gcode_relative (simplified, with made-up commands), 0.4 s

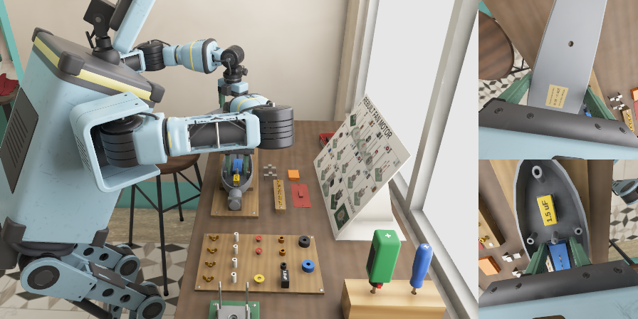R 458 -111 31, -1 -1 -100, -82 58 1, 44. L 596 122 126, 0 0 -100, 22 -98 0, 100. Base. Camera -166 -1051 716, 49 72 -49, 83 -56 0

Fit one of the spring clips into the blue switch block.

T1 G91 G1 X26.7 Y-2.7 Z27.2 A0.0 B0.0 C0.0 S23.7
T2 G91 G1 X0.0 Y0.0 Z0.0 A0.0 B0.0 C0.0 S90.0
